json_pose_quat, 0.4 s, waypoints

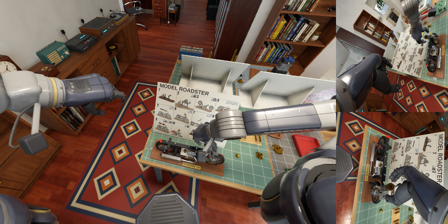R 309 -183 192, -13 -41 -90, 75 55 -36, 49, tips 13 16 124, 25 80 125, 6 79 125, -10 41 60, -22 39 55. L 364 142 411, 36 -8 -93, -38 90 -23, 38, tips 15 -11 124, 15 -83 125, 6 -44 74, -10 -40 66, -22 -39 59. Base. Head -5 52. Camera 96 4 709, 61 -6 -79, -9 -100 1
{"right": {"position": [0.309, -0.183, 0.192], "rotation": [0.027, 0.419, 0.881, -0.218], "gripper": 0.049, "thumb": [0.013, 0.016, 0.124], "index": [0.025, 0.080, 0.125], "middle": [0.006, 0.079, 0.125], "ring": [-0.010, 0.041, 0.060], "little": [-0.022, 0.039, 0.055]}, "left": {"position": [0.364, 0.142, 0.411], "rotation": [0.170, -0.212, 0.959, -0.081], "gripper": 0.038, "thumb": [0.015, -0.011, 0.124], "index": [0.015, -0.083, 0.125], "middle": [0.006, -0.044, 0.074], "ring": [-0.010, -0.040, 0.066], "little": [-0.022, -0.039, 0.059]}, "base": [0.000, 0.000, 0.000], "head": [-0.093, 0.914]}

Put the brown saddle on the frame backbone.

{"right": {"position": [0.320, -0.186, 0.234], "rotation": [0.026, 0.418, 0.882, -0.217], "gripper": 0.050, "thumb": [0.015, 0.014, 0.124], "index": [0.024, 0.081, 0.125], "ring": [-0.010, 0.040, 0.065], "little": [-0.021, 0.039, 0.059]}, "left": {"position": [0.364, 0.142, 0.410], "rotation": [0.169, -0.218, 0.958, -0.081], "thumb": [0.015, -0.010, 0.124], "little": [-0.022, -0.039, 0.058]}}
